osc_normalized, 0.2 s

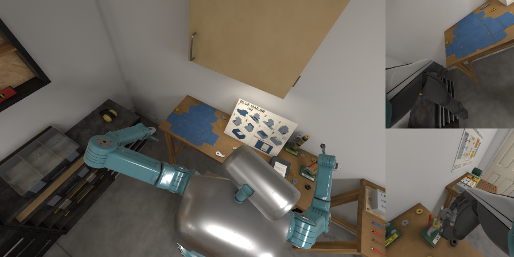R 538 -501 204, 41 3 -91, 6 -100 -1, 17, tips 17 24 107, 18 67 108, 6 45 63. L 285 525 192, -17 -4 -98, -95 -26 17, 96, tips 15 12 123, 21 -106 124, 4 -106 125. Base. Camera -151 118 1149, 54 18 -82, 37 -93 4

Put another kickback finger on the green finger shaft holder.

[0.000, -0.138, 0.005, -0.002, 0.003, -0.101, 0.95, 0.000, 0.000, 0.000, 0.000, 0.000, 0.000, 0.000, 0.000, 0.000, 0.000, 0.000, 0.000, 0.000, 0.000, 0.000, -1.00, 0.000, 0.000, 0.000, 0.000, 0.000, 0.000, 0.000, 0.000, 0.000, 0.000, 0.000, 0.000]
